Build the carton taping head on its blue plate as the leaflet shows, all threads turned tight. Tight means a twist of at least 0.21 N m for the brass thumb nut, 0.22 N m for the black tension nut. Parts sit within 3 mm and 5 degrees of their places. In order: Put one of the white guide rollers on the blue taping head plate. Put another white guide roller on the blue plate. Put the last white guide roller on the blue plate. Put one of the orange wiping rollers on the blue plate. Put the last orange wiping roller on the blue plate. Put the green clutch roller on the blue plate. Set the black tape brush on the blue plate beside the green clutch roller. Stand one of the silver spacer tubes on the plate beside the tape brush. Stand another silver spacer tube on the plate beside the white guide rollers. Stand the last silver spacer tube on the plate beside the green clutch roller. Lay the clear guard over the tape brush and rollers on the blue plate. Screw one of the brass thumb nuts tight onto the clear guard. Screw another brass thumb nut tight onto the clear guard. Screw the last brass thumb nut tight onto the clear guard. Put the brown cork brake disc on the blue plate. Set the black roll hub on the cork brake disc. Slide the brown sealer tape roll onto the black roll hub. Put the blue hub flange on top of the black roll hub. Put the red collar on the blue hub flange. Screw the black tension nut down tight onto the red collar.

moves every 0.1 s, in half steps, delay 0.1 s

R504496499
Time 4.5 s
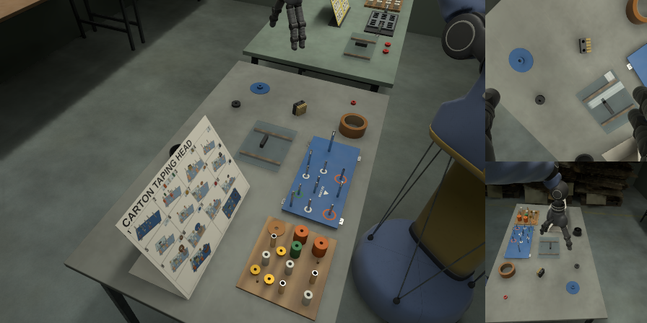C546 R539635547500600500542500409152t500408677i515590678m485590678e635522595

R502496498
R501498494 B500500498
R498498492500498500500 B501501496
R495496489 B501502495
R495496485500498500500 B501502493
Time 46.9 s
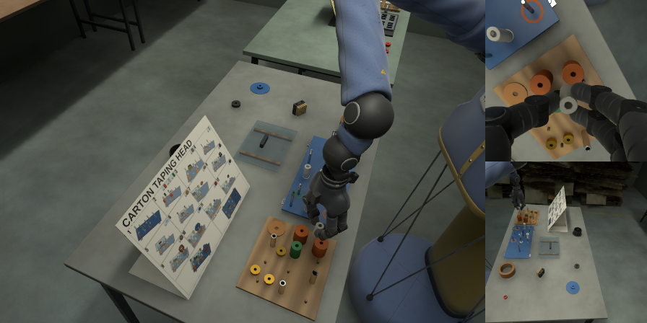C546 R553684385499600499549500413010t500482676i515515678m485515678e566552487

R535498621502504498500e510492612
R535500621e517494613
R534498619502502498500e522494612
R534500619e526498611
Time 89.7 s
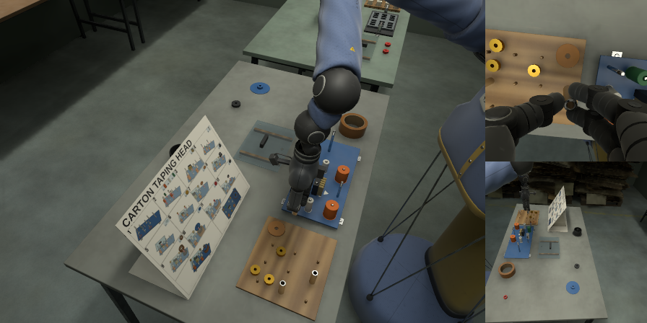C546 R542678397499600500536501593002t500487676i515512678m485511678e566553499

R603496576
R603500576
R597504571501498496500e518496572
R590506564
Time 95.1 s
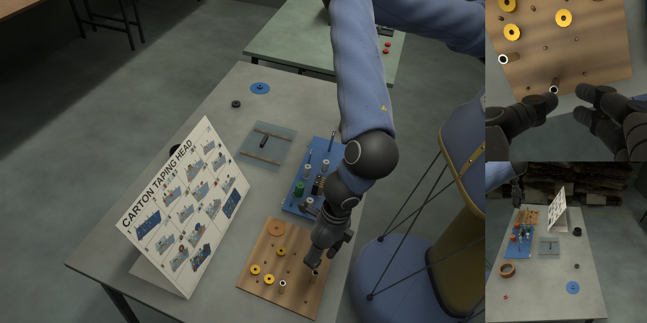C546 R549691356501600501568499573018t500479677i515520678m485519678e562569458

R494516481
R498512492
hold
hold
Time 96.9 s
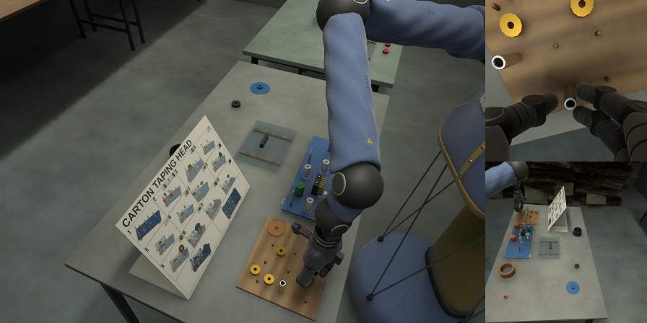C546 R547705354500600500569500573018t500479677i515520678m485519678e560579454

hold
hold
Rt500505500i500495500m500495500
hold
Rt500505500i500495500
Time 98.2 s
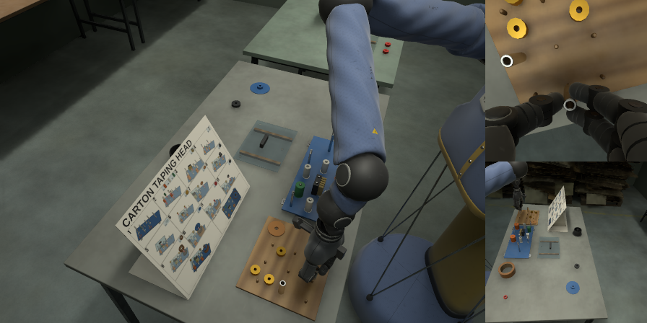C546 R547695355500600500569500573002t500487677i515512678m485511678e562571457

R508418576500502500500
R511434598
R514452612t500505498i500496499m500496499
R515468617502502498500e504472614
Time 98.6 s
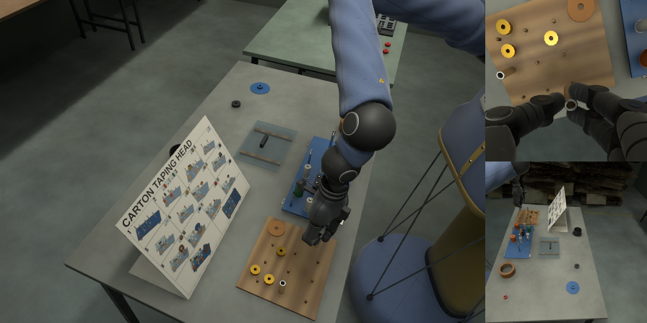C546 R549680375499600499569501572001t500488677i515512678m485512678e562561478

R514478620e508478613
R514486620e509490615
R516492619e513492616
R514496620502502498500e519494615
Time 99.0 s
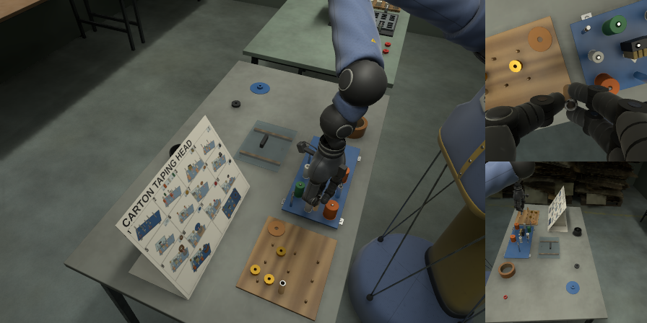C546 R552677401499600499570501571001t500488677i515511678m485511678e565557504

R514498620e523498614
R516500619502502500500e527502613
R515500617e532502610
R515502617e538504610
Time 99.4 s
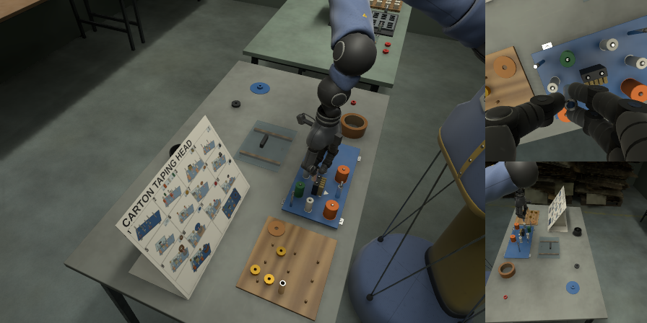C546 R555677428499600499571501570001t500488677i515511678m485511678e571556530

R515502614e542506608
R513502608502502500500e545510601
R511502596e542512589
R510504574e533512568
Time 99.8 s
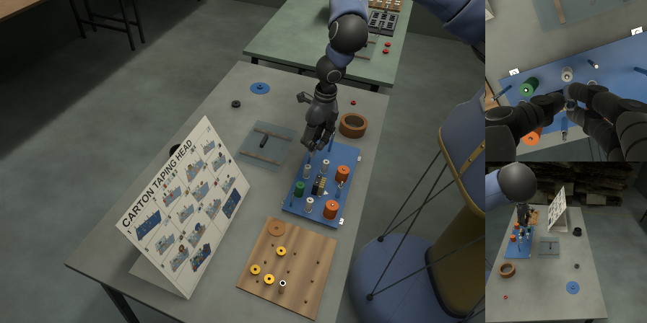C546 R557678453499600499571501570001t500488677i515511678m485511678e581558552

R509506549e522512544
R504506528e514508526
R503506512
R503502503
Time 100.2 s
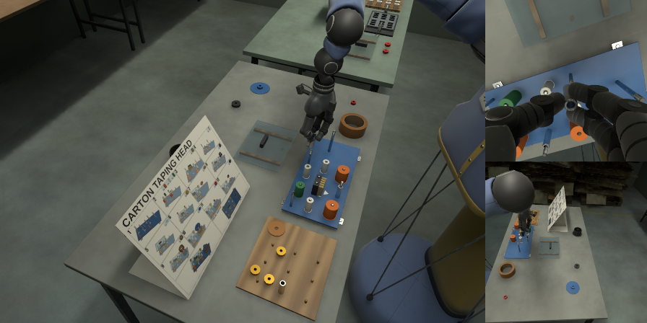C546 R558680460500600500571501570001t500488677i515511678m485511678e584559559

hold
hold
hold
R502508498505500495500
R503518497506500490500
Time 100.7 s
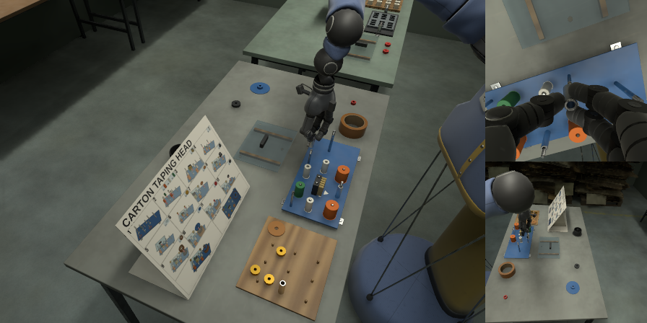C546 R558680461500600500572500570001t500488677i515511678m485511678e583559558

R503522495505500493500
R503520497
R504514499
R504510499
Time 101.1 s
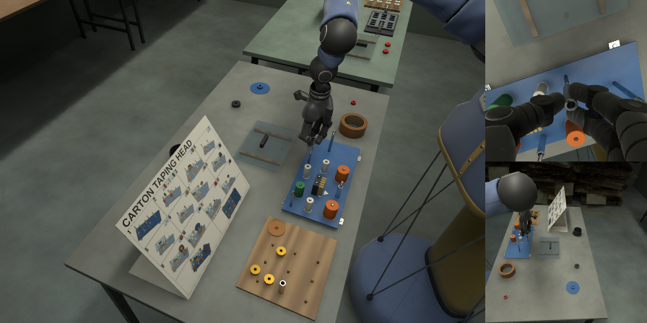C546 R558685461505600503571494570001t500488677i515511678m485511678e581562556

hold
R502500498
hold
R502498498
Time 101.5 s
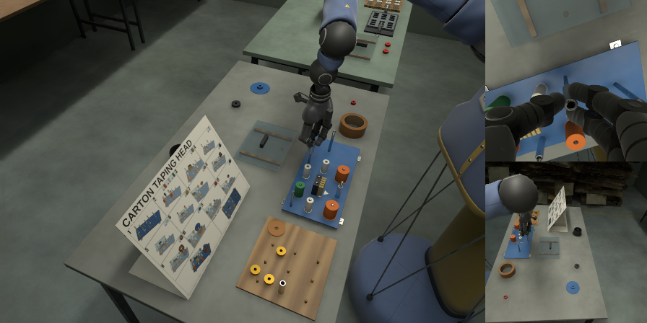C546 R559687461504600503571495570001t500488677i515511678m485511678e580562555

R502500498
R502510498
R502524498
R502540498e487526499
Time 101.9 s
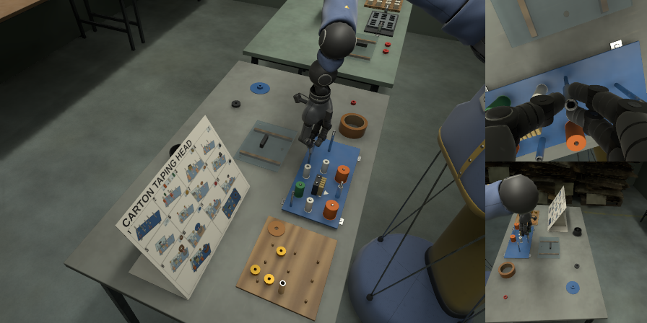C546 R559689461504600503571495570001t500488677i515511678m485511678e579565555

R502550498e485530497
R502550498
R504544499
R504530499
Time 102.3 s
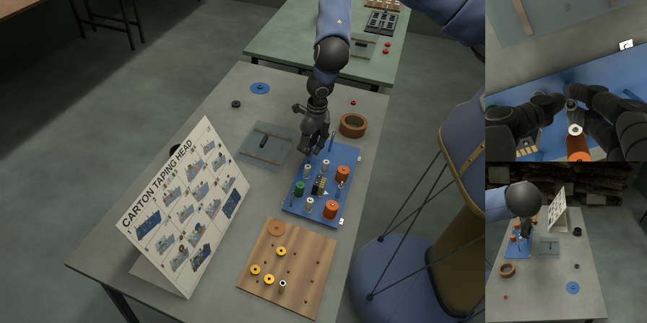C546 R558699461505600503571494570001t500488677i515511678m485511678e576571554

R502516498
R502506498
hold
hold
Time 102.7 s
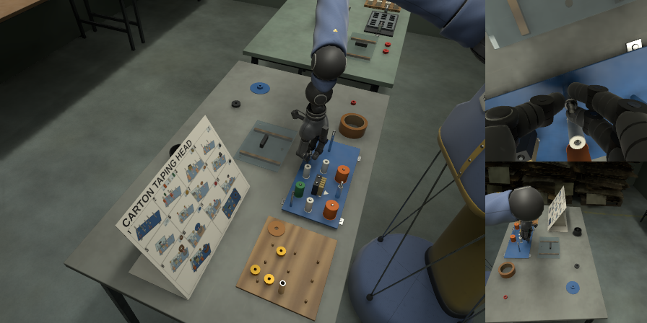C546 R558703461504600503571495570001t500488677i515511678m485511678e575573554

hold
R502496498t500502499i500499499m500500499
R503484497t500496500i500505500m500505500
R503468495t500492500i500508500m500508500
R500442490t500492500i500508500m500508500
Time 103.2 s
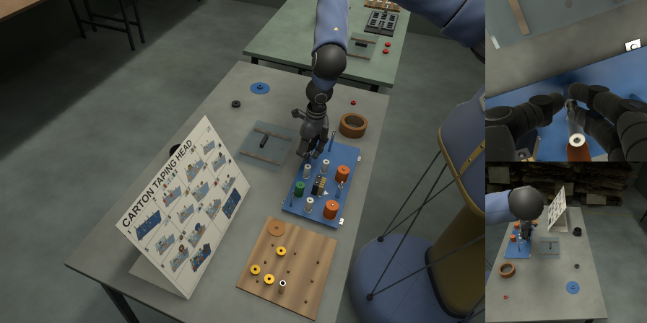C546 R559700461504600503571495570008t500484677i515515678m485515678e576571554

R495424479t500494500i500506500e514450489
R484438438t500498500i500502500m500502500
R471466396500498500500
R465486377
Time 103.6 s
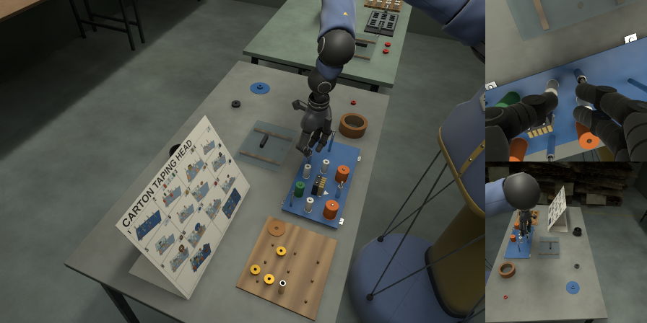C546 R555688448504600503571495570018t500479677i515520678m485520678e573563543

R464492375498498502500e456500393
R467492376498496502500e462498392
R467492376498496502500e466504391
R467496376497496505500e470510392
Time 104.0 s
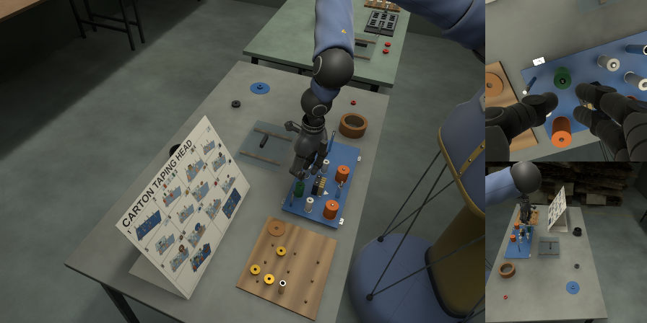C546 R547687421504600503569495572018t500479677i515520678m485520678e565563518

R467498376e476510393
R467498376498498502500
R465500377498496502500
R465500377497496505500
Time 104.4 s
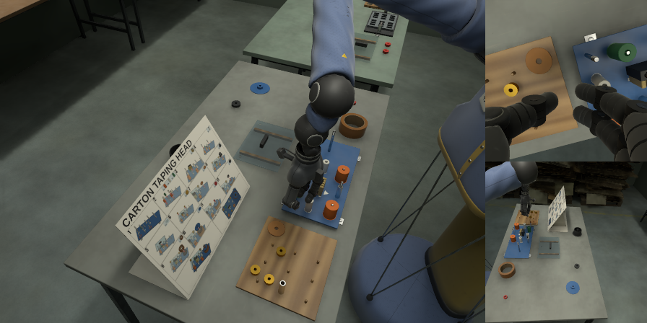C546 R539687394503600502568496574018t500479677i515520678m485520678e560565492

R467502376
R467504376497496505500e501518383
R465506379e507518382
R467510384e510526387
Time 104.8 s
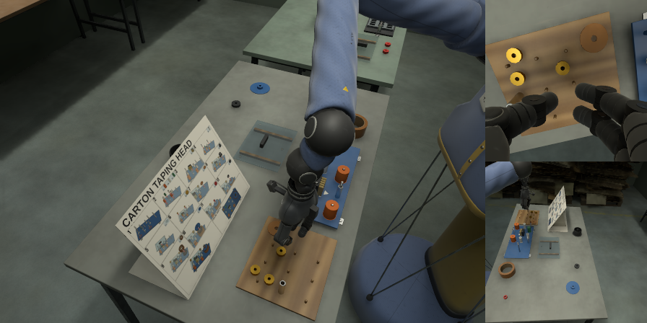C546 R532688367501600501566498575018t500479677i515520678m485520678e561568465

R469514396497498503500e512530395
R479516421
R485518448
R492516473
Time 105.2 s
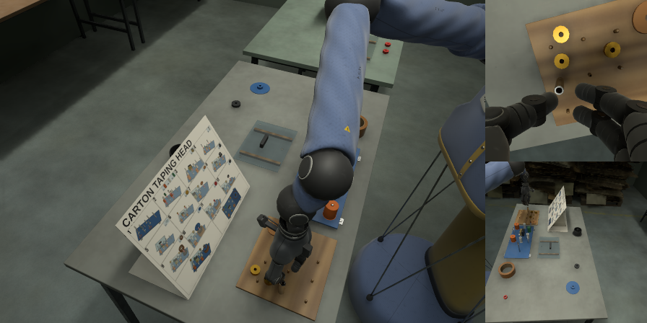C546 R526692348501600500565499576018t500479677i515520678m485520678e564574446

R496510491
R500504498
R502500500500500502500
hold
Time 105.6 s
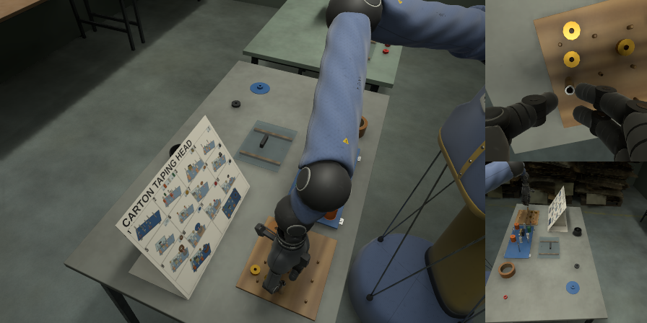C546 R526694347500600500565500576018t500479677i515520678m485520678e564575444

hold
hold
hold
R501498504
hold
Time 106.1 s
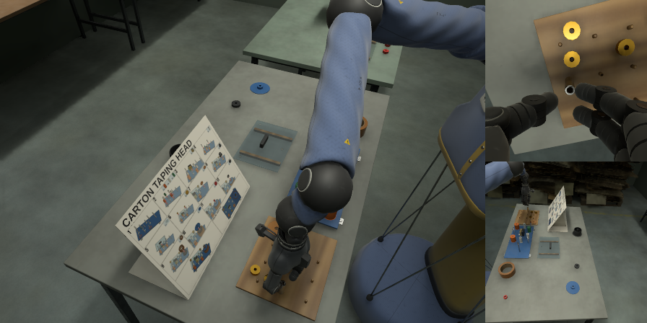C546 R526694347500600500565500576018t500479677i515520678m485520678e564575444

hold
R502496502
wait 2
R502506500
R502516500
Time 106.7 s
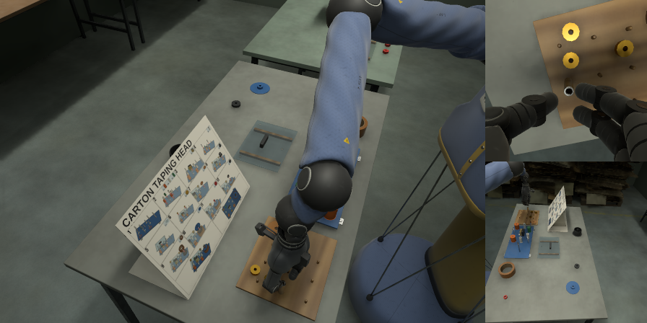C546 R526694347500600500565500576018t500479677i515520678m485520678e564576445

R502528500
R502536502
R502534502
R502528502
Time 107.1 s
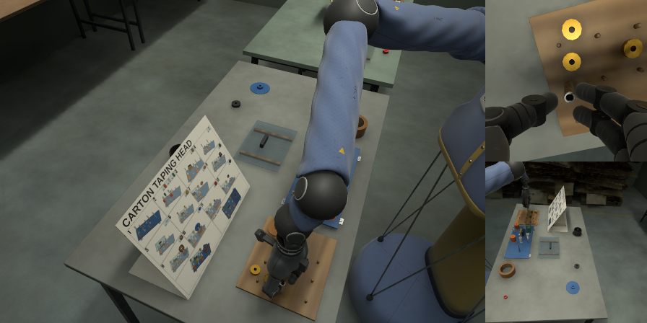C546 R525702347500600500565500576018t500479677i515520678m485520678e563580444

R502518502
R502510500
hold
hold
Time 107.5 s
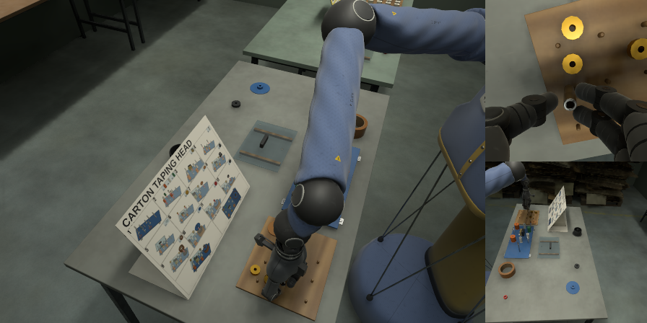C546 R525705347500600500565500576018t500479677i515520678m485520678e562582443

hold
Rt500505500i500496500m500495500
R502498502
Rt500505500i500495500m500495500
Rt500505500i500495500m500495500
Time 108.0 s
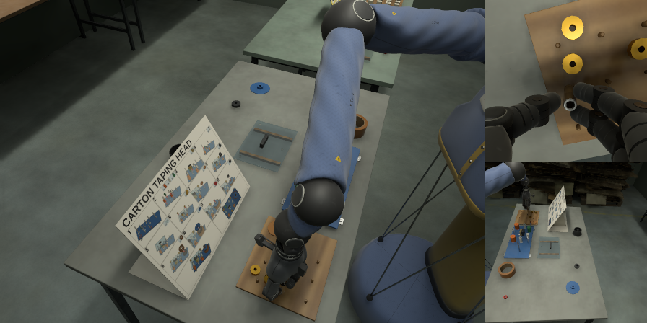C546 R526705347500600500565500576010t500484677i515516678m485515678e562582444

Rt500505500i500495500m500495500
R502494500t500505500i500495500m500495500
R502484500t500499500i500501500m500494500
R502468502t500502499i500498499m500498499
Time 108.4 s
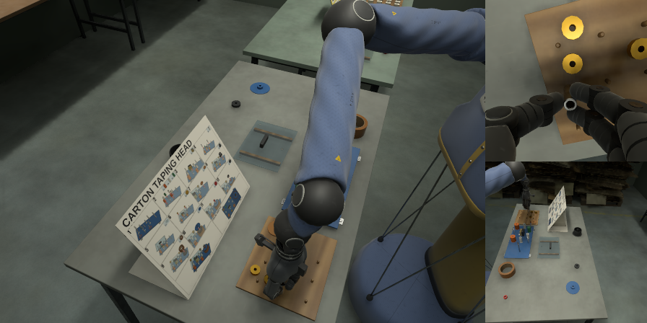C546 R526704347500600500565500576003t500486677i515513679m485511679e562582444

R502442508t500505497i500496498m500497498
R504420518500498500500t500505498i500497499
R509408543500494500500i500497499
R517410570500492500500t500504499
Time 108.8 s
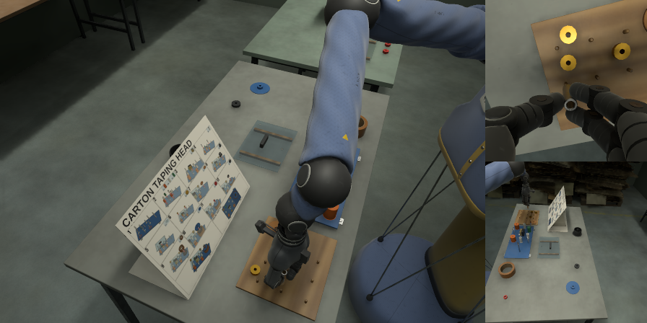C546 R526689351499600500564500577002t500487676i515513678m485511678e563571450

R521428598500494498500
R523452614500494498500
R525474622502492498500t500505498i500496499m500497499e497468617
R527486623502492498500e501474616
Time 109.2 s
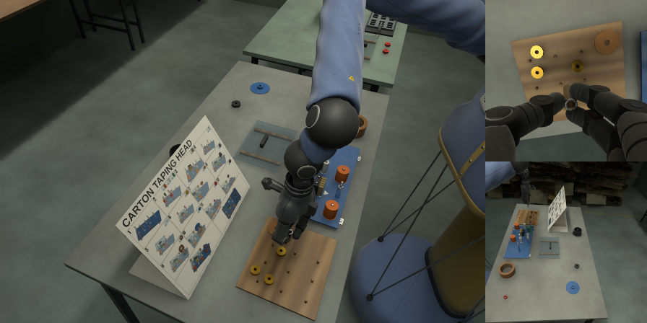C546 R530678371499600499560501580002t500487677i515513678m485511678e563562469

R529496623502492498500e503484618
R526500621502492498500e507490615
R525504615502492498500e509494608
R523506606502494498500e511498598
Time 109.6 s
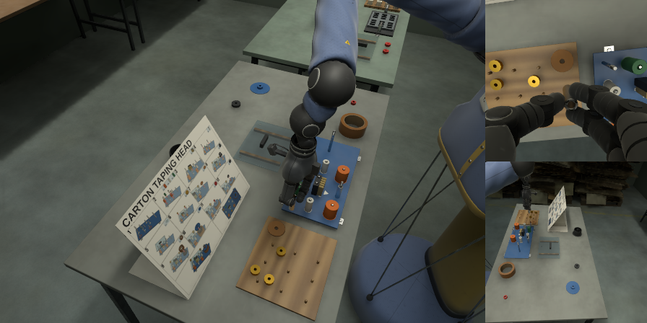C546 R536677401499600499554501584001t500488676i515512678m485511678e564557501

R518508580502496498500
R514508554
R509508531
R505508513502500500500
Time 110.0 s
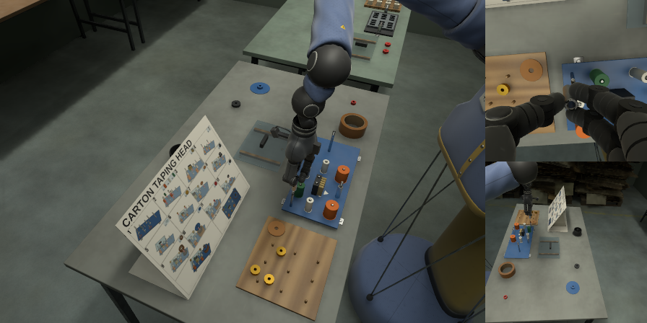C546 R539679415500600499553500585001t500488676i515512678m485511678e566557514

R503504503
hold
hold
hold
hold
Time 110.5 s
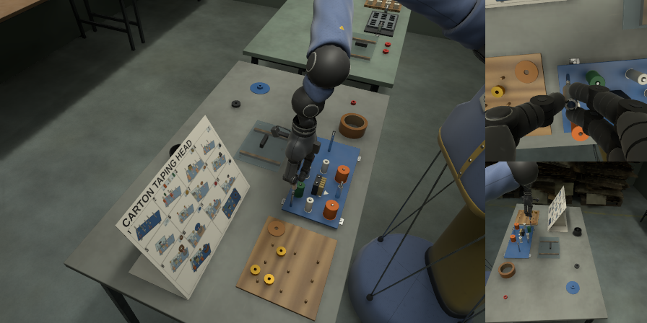C546 R539680416500600500553500585001t500488676i515512678m485511678e566557514

hold
R503498495
R503498493
hold
R502498498
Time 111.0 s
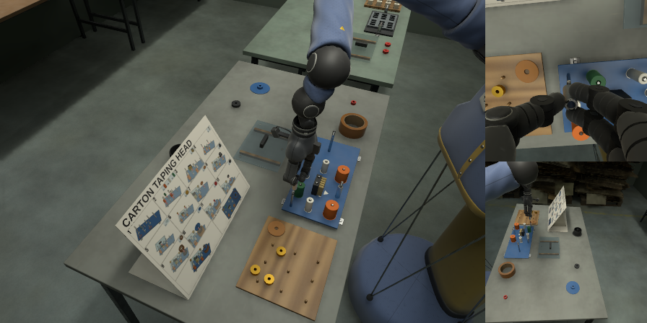C546 R539680415500600500553500585001t500488676i515512678m485511678e566557514

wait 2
R502508498506500499500
R501518496511500495500
R501522494509500496500
R501522496
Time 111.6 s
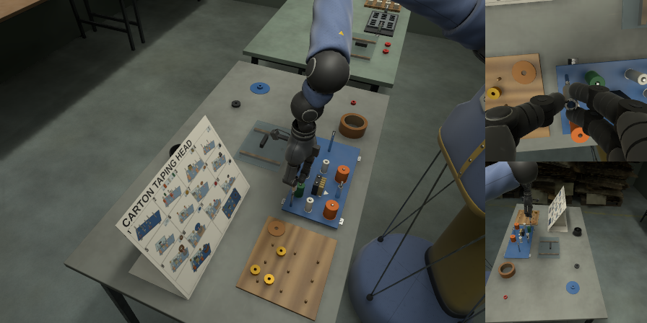C546 R539683415503600505553495585001t500488676i515512678m485511678e564559508

R502516500
R502512500
R504506499
R503502497
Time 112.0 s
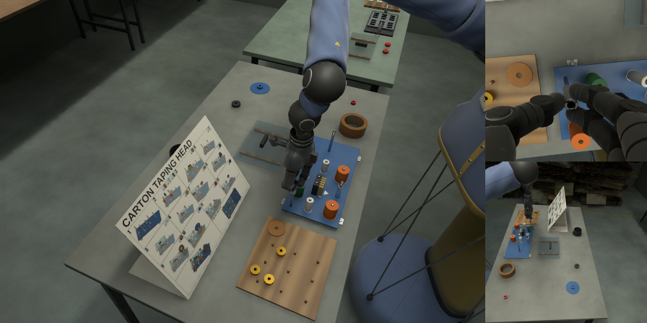C546 R539687415503600505553494585001t500488676i515512678m485511678e564561508

hold
hold
R502510498
R502524498
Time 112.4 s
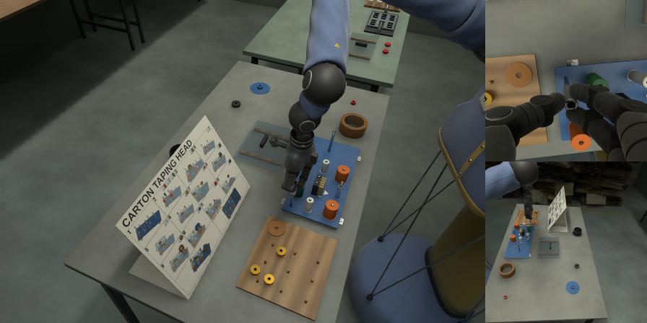C546 R539687415503600505553494585001t500488676i515512678m485511678e563561508

R502540498
R502550498e487530488
R503550497
R503542497
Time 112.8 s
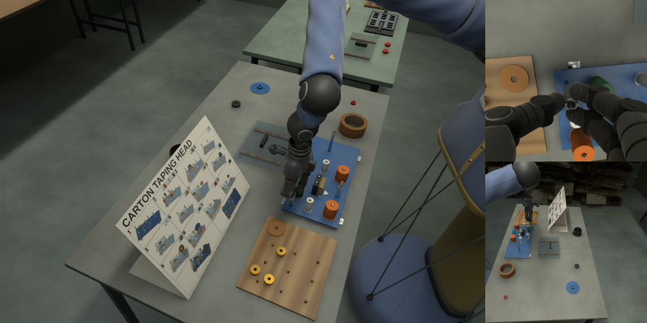C546 R539697415503600506553494585001t500488676i515512678m485511678e561567506

R502530500
R502518500
R502506498
hold
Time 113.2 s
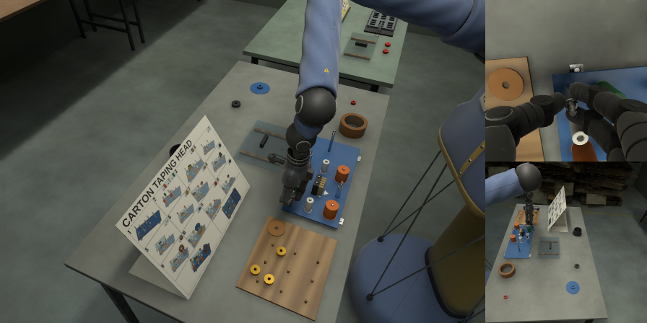C546 R539703415503600506553494585001t500488676i515512678m485511678e560571505

hold
hold
Rt500503499i500497499m500498499
R502496498t500498499i500502499m500503499
R503486497t500492500i500507500m500508500
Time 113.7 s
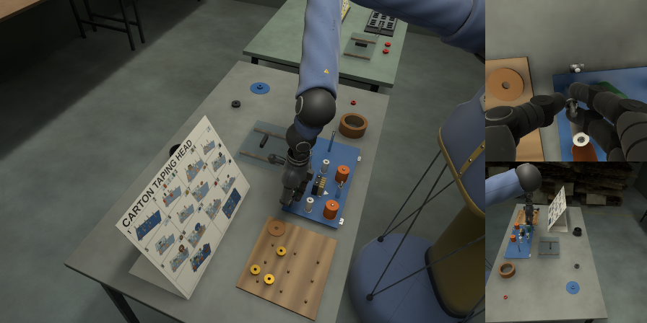C546 R539703415503600505553494585001t500488676i515512678m485511678e560571505

R504472499t500490500i500508500m500510500
R502446500i500508501m500509501
R497430507502502500500i500504500m500505500
R489438545502518500500i500501500m500501500
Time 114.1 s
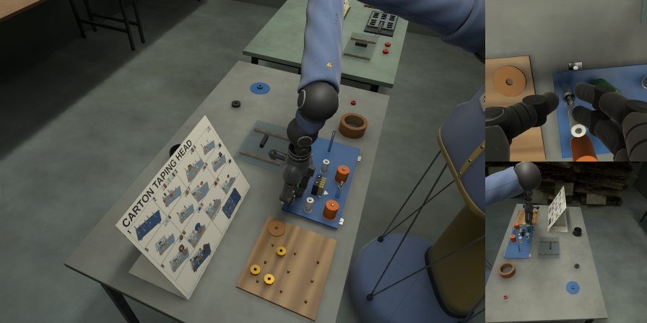C546 R539695415502600505553494585020t500478676i515521678m485520678e562564508

R480460586498536500500e524488589
R475478612498552500500e526502611
R474488616498564500500e529514612
R473494612498568502500
